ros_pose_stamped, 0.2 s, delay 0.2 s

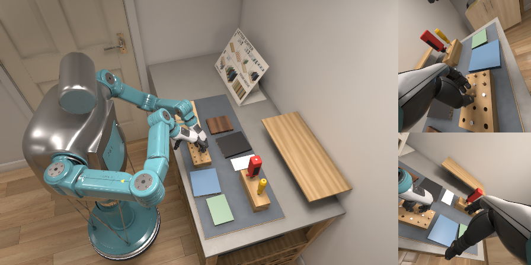R 462 1 257, 0 0 -100, 100 0 0, 96, tips 15 -12 123, 21 106 124, 4 106 125. L 497 138 86, 0 1 -100, -80 61 0, 16, tips 15 -31 125, 24 -62 125, 7 -62 125. Base. Camera 529 -694 1219, -2 63 -78, 100 4 0
right_pose: {position: {x: 0.4620, y: 0.0013, z: 0.2569}, orientation: {x: 0.707, y: 0.707, z: 0.000, w: 0.000}}
right_gripper: {position: 0.0960}
right_thumb: {thumb_x: 0.0150, thumb_y: -0.0120, thumb_z: 0.1231}
right_index: {index_x: 0.0212, index_y: 0.1056, index_z: 0.1243}
right_middle: {middle_x: 0.0040, middle_y: 0.1063, middle_z: 0.1253}
left_pose: {position: {x: 0.4970, y: 0.1376, z: 0.0861}, orientation: {x: -0.444, y: 0.896, z: 0.002, w: 0.003}}
left_gripper: {position: 0.0159}
left_thumb: {thumb_x: 0.0150, thumb_y: -0.0312, thumb_z: 0.1248}
left_index: {index_x: 0.0243, index_y: -0.0622, index_z: 0.1252}
left_middle: {middle_x: 0.0065, middle_y: -0.0620, middle_z: 0.1251}
base: {forward: 0.0000, left: 0.0000, turn_left: 0.000}

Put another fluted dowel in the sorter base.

right_pose: {position: {x: 0.4621, y: 0.0010, z: 0.2566}, orientation: {x: 0.707, y: 0.707, z: 0.000, w: 0.000}}
left_pose: {position: {x: 0.4962, y: 0.1368, z: 0.0819}, orientation: {x: -0.443, y: 0.897, z: 0.001, w: 0.003}}
left_thumb: {thumb_x: 0.0151, thumb_y: -0.0318, thumb_z: 0.1242}
left_index: {index_x: 0.0242, index_y: -0.0618, index_z: 0.1252}
left_middle: {middle_x: 0.0065, middle_y: -0.0625, middle_z: 0.1251}
